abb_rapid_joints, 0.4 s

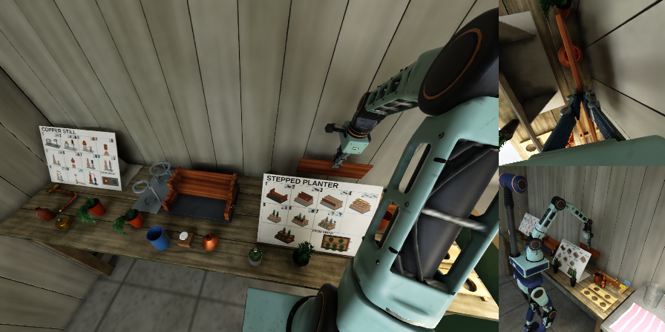R joints 19 27 7 99 0 42 -103, 574 -123 254, 22 0 -98, 98 0 22, 8. Torso joints 420. Base. Camera 1 147 759, 70 11 -71, 15 -99 0
MoveAbsJ [19.4,26.7,6.8,98.7,-0.4,42.3,-103.5], vmax, fine, tool0;
g_MoveTo 8.1;
Set_torso [419.6];
Set_base [0.0,0.0,0.0];

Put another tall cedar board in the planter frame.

MoveAbsJ [9.1,21.7,7.2,106.6,-3.2,38.0,-90.5], vmax, fine, tool0;
g_MoveTo 0.2;
Set_base [0.1,0.0,0.0];
